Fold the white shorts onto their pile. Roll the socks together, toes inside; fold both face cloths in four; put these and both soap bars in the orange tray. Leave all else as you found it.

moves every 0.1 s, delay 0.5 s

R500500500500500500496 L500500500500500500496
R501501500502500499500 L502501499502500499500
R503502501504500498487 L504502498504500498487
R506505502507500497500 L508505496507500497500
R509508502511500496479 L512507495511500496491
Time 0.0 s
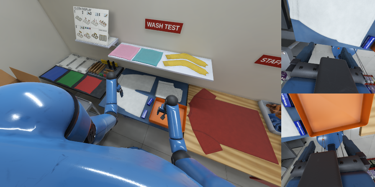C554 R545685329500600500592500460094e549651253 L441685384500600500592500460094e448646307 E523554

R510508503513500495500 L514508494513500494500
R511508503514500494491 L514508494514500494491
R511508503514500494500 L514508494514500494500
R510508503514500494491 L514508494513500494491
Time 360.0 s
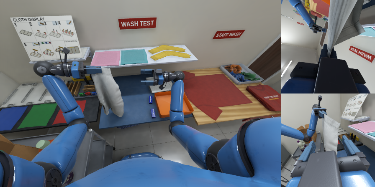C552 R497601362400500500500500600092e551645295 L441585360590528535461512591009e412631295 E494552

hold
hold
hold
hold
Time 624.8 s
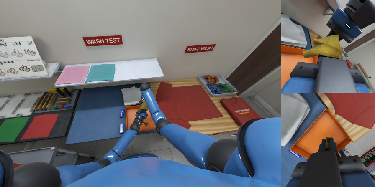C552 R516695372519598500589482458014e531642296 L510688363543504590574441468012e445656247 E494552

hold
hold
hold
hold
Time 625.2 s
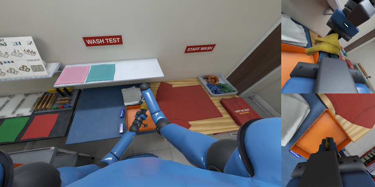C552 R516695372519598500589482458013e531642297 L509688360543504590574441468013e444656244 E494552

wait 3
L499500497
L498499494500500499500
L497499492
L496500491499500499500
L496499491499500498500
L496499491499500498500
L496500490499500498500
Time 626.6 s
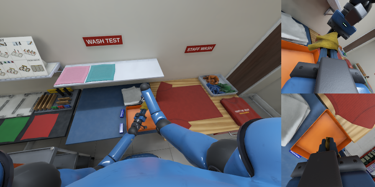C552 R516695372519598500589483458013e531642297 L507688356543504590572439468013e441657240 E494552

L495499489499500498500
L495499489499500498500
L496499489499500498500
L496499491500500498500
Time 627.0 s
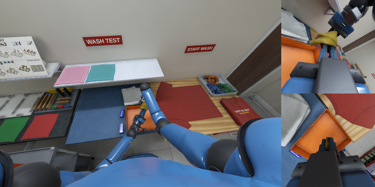C552 R516696372519598500589482458013e531642297 L505687351543504590570436470013e438657236 E494552

L497500493500500498500
L498500496
hold
hold
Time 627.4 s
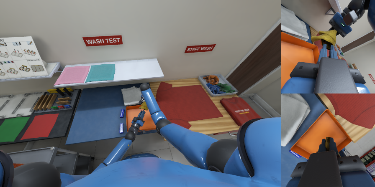C552 R516695372519598500589482458013e531642297 L502687346543504590568433471013e435656232 E494552

hold
hold
L500499500
B500502500
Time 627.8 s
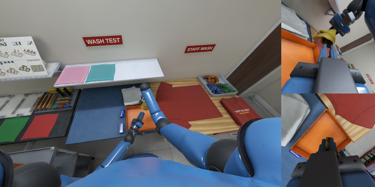C552 R516695372519598500589482458013e532642297 L501687343543504590566431471013e434656229 E494552

B501509500
B502519500
B503530499
L495500500 B505539499
B506546499
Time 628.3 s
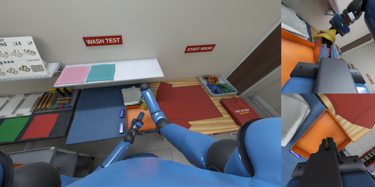C552 R516695372519598500589483458013e531642297 L501687343543504590566431471013e434656229 E494552

B506551500
B506555499
B507558499
B507559499
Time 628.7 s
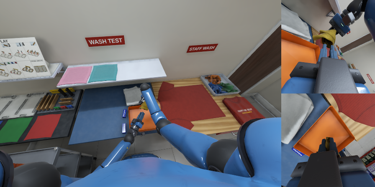C552 R515696372519598500589483458013e531642297 L500687343543504590567431471013e433656229 E494552

B506558499
B506556499
B506552499
B506546499
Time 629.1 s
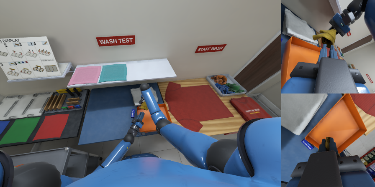C552 R516696372520598500589482458013e535642296 L501687343543504590566431471013e437656229 E494552

B505539499
B504531500
B502522500
B501513500
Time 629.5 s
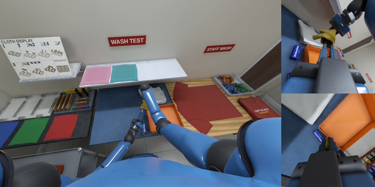C552 R516695372520598500589482458013e535642297 L501687343543504590566431471013e437656229 E494552

hold
hold
hold
hold
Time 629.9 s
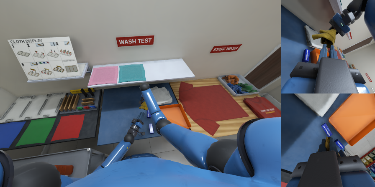C552 R516695372520598500589482458013e534642296 L502687343543504590566431471013e436656229 E494552

hold
hold
hold
hold
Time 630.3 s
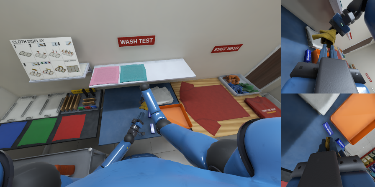C552 R516695372520598500589482458013e531642297 L501687344543504590566431471013e434656229 E494552

hold
hold
R500500500501497499500 L491497500498498496500
R498500500502494498500 L480494500496495492500
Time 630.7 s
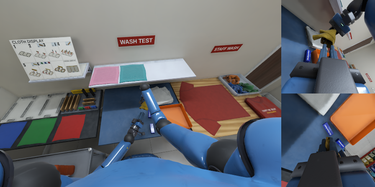C552 R516696372520598500589482458013e532642297 L501687343543504590566431471013e434656229 E494552

R496500500503490496500 L471492499495493489500
R495499500503488495500 L466490499495491486503
R495500500504486495500 L465489499495490485500
R495501500504485495500 L466489499495490485504
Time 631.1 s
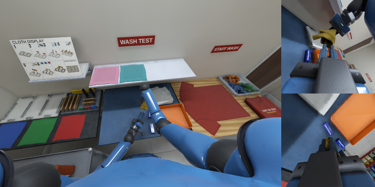C552 R516695372520598501589482458013e531642297 L500687343543504590566430472013e433656229 E494552

R495502500504485494500 L467490500495490485500
R494502501505484494500 L468490500496490484506
R494503500504484495500 L468489500497491484500
R493502500504484495500 L469490500497491484500
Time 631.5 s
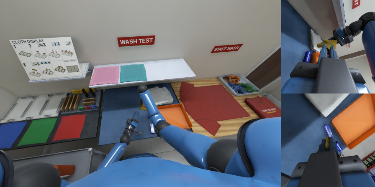C552 R514696372525597509594478472013e531643294 L487683343533504594554417485013e431655223 E494552

R493502500504485494500 L471490501497491484500
R493502500505485494500 L472490501498491484500
R493503500505484495500 L474490501499491484500
R492503499504484495500 L476490501499492484504
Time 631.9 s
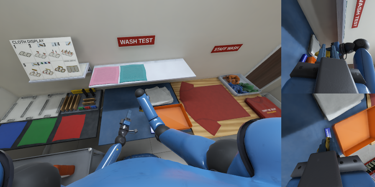C552 R512697372529593521596471494013e529646289 L472679343520505598534406498019e430653216 E494552

R492503499504485494500 L478490501499493485500
R491503500504485494500 L480490501500493485505
R491504499504484495500 L483490502500493484500
R491504499504484495500 L485490503500494484504
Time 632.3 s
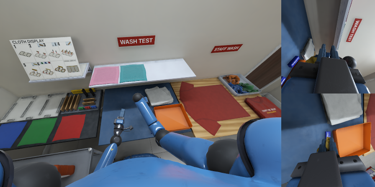C552 R509698372531589535592463514013e530648283 L460674344508506600509401505019e432652212 E494552

R491505499505485494500 L487489503501496484500
R490505499505485495500 L489490503501496484500
R490506498504484495500 L492490503501497484500
R490506498504484494500 L495490503501498484503
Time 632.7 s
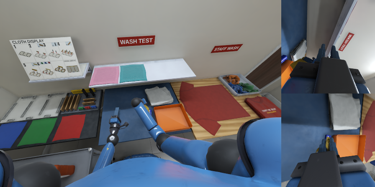C552 R505699372528583547583454532013e531651278 L450670345498506600484401506024e434651209 E494552

R490507498504485494500 L495490503502498484500
R489508498504485495500 L496490504502498485500
R488508497504484495500 L496491504501498485500
R489508497505484494500 L496491503501498484500
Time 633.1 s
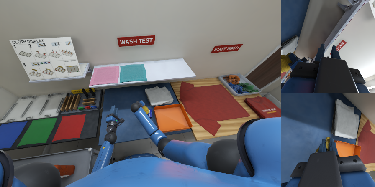C552 R500702372522578559569445547013e533653272 L445665346493507600459409503025e436651209 E494552

R489509496505485494500 L496490503502498484500
R488510496504485495500 L496490504502499485504
R488509496504484495500 L497490504502499485500
R488510495504484494500 L497490504502499485505
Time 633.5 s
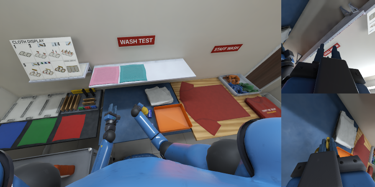C552 R496705371514572568551436558013e535654268 L443661348492506599438421500028e437652210 E494552

R487511495504485494500 L497491504502499484500
R486512495504485495500 L497491504501499484504
R485514494504484495500 L497491504501500485500
R484516493505484495500 L498491504502500485500
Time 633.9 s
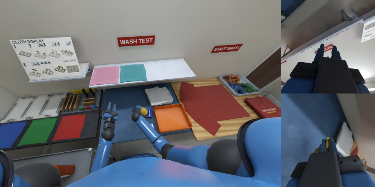C552 R490709370503567575531428563012e537655265 L441657349491506599421439497028e438652211 E494552

R485518492505485494500 L498491504502500485500
R486519492504485494500 L498491505502500486503
R488520492503486495500 L498491505502500486500
R491521492503488496500 L498492504501500485500
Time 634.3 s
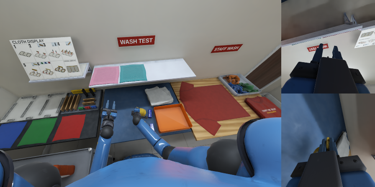C552 R484715367490562578509423563012e538655262 L440653351491506599409460495035e439653213 E494552

R494521492502492498500 L499492504501500485500
R496521493 L499492504502501486500
R498518495 L499492504502501488500
R499513496 L499494503501501491503
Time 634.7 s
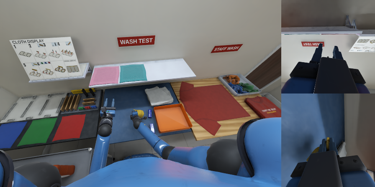C552 R478723364477558578488419557012e538655262 L439649353493505600402482494038e440653215 E494552

R500507497 L500497501
R500502499 L500499500500500499500
hold
hold
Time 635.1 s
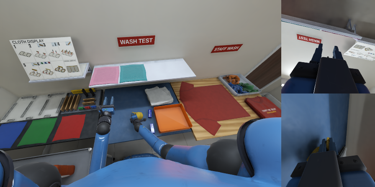C552 R475732361471557577480418554012e536655265 L438646355495505600400505495038e440654217 E494552

hold
hold
hold
hold
hold
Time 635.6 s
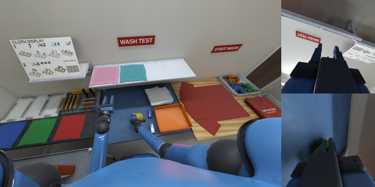C552 R475735360471557577481418554012e534654266 L438644356496505600401511495041e441654218 E494552

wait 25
R500501499
R501503498501500500500
R501504498
R501505498501500500500
R501505497502500499500
R501504497
R501503497501500500500
R502504496
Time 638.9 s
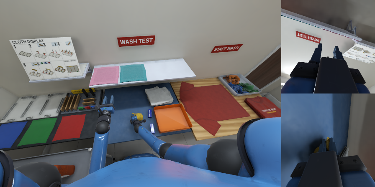C552 R475735360471557577481418554012e534654266 L438645356496505600401511495041e441654218 E494552

R502504496
R501504496501500500500
R501503496
R502503496
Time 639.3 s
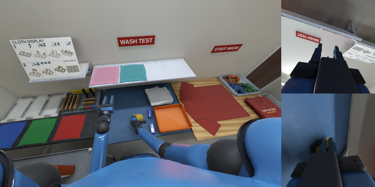C552 R476738359472555578480417552012e533654267 L438645356496505600401511495041e441654218 E494552

R502503496
R502502495
R502501495
R502501495
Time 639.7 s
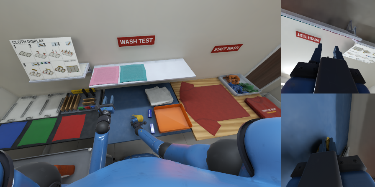C552 R476740357471554579481416551012e533654267 L438645356496505600401511495041e441654218 E494552

R502501495
R502501495
R502501495
R501501496
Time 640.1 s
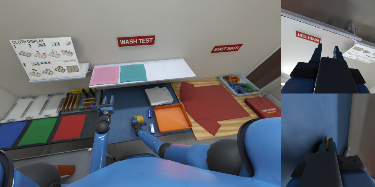C552 R477741355471554579481416551012e533654266 L438645356496505600401511495041e441654218 E494552

hold
hold
hold
hold
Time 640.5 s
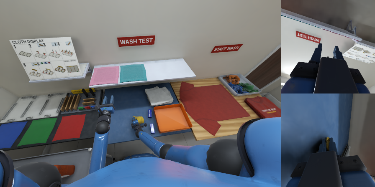C552 R478741353471554579481416551012e534654265 L438645356496505600401511495041e441654218 E494552

R500497502500500500511
R499495503500500500525
R499495503
R499495502500500500527
R499496502
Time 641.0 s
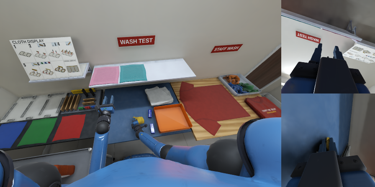C552 R478742352471554579481416551012e535655264 L438645356496505600401511495041e441654218 E494552

R499497501
R497498499
R493500497
R490500497
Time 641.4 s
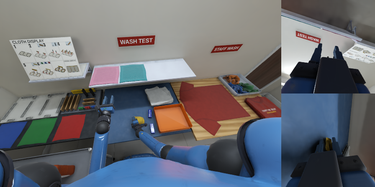C552 R478740353471554579481416551035e535655264 L438645356496505600401511495041e441654218 E494552

R487500496
R485499494
R484500493
R483500494
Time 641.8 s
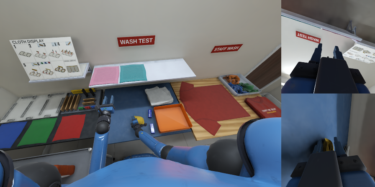C552 R476739353471554579481416551039e536655263 L438645356496505600401511495041e441654218 E494552

R483500494
R485500494
R485499495
R487493494
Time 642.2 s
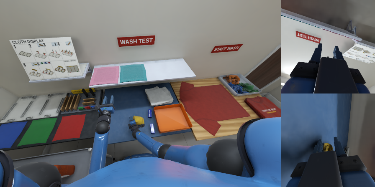C552 R471739351472554579481416551039e532654265 L438645356496505600401511495041e441654218 E494552

R490485494
R494476493
R497469494
R499464494
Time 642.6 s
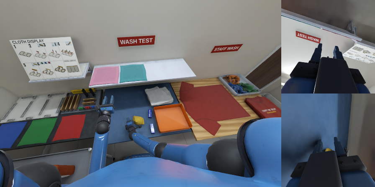C552 R463739348472554579481416551039e527653266 L438645356496505600401511495041e441654218 E494552

R500463494
R500468495
R500476497
R500487499
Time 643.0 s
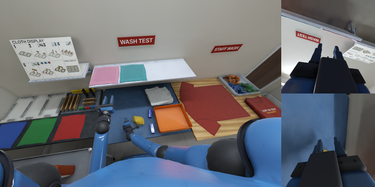C552 R459731346472554579481416551039e530654263 L438645356496505600401511495041e441654218 E494552

hold
hold
hold
hold
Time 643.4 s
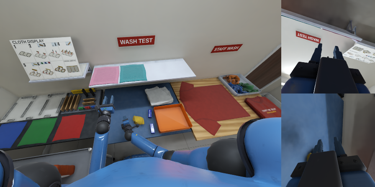C552 R459717343471555579481416551039e538656257 L438644356496504600401511495041e441654218 E494552

R505498501 L500500500501499486500
R510496503500500500503 L500500500502499471503
R514495504500501500500 L500499500502498460500
R517493505500502500500 L500499500502498452500
R520491506 L501499500503498449500
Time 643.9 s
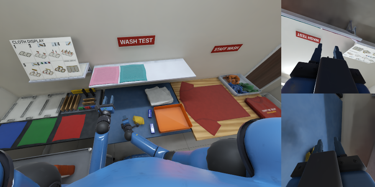C552 R459714343472554579481416551039e539656256 L438645356496505600401511495041e441654218 E494552

R521491507500501500500 L500500500503498449504
R520490507500502500500 L500500499502498448500
R520490507500502500500 L500500499502497448500
R519489508500502500500 L500500500502497448500
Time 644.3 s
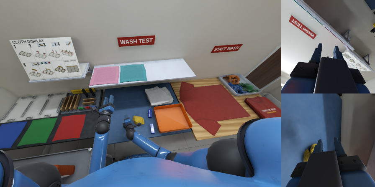C552 R464712344472554579481416551039e542656254 L438644356496504600417556494041e441654218 E494552

R518489508500502500503 L500500500503498448500
R517488508501502500500 L500500500503498448500
R517488508501502500504 L500500500502498449504
R517488508500502500500 L500499500502498448500
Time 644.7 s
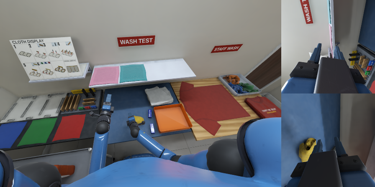C552 R473708347474555580483416552042e547657251 L438644356496504600483598495045e441654218 E494552

R515487508500502500506 L500499500503497448505
R514487508 L500500500503497448500
R513488508500501500500 L500500500502498452500
R508492505 L500500500501499470500
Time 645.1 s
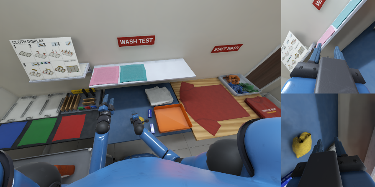C552 R481703351476554580484416552042e550657248 L438645356496505600559581499045e441654218 E494552

R502497501500501500500
hold
hold
R506493504 L500501501499498494503
